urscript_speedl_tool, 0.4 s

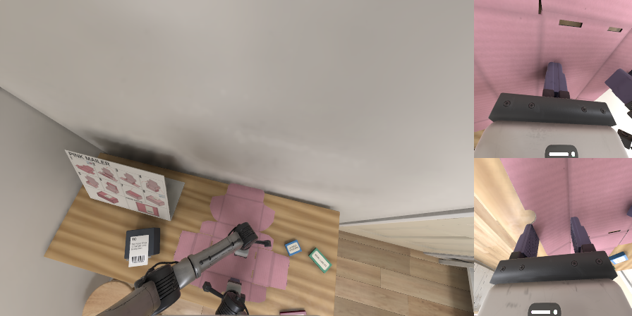R -17 937 -208, 3 99 10, 23 -10 97, 57. L 19 961 -59, -7 94 -33, -22 -33 -92, 0. Base. Head 0 69. Camera 977, 0 93 36, 100 0 0

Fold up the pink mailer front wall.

speedl(in_tool([0.000, 0.067, -0.030, 0.00, 0.00, 0.00]), a=5) # right
rq_move(106) # right
speedl(in_tool([0.000, 0.000, 0.000, 0.00, 0.00, 0.00]), a=5) # left
rq_move(255) # left
set_base([0.000, 0.000, 0.000])
set_head([0.00, 0.00])
